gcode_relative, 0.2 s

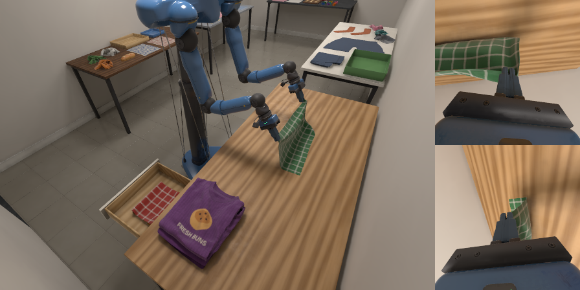R 613 -209 1018, 61 -6 -79, -80 -2 -61, 2. L 607 214 1020, 52 1 -85, 27 95 17, 2. Base. Camera 851 -1092 1798, -42 60 -68, 84 55 -4

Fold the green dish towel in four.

T1 G91 G1 X-22.7 Y0.0 Z-19.4 A0.0 B1.3 C0.0 S0.3
T2 G91 G1 X-23.1 Y0.0 Z-19.2 A-0.9 B2.6 C1.3 S0.0
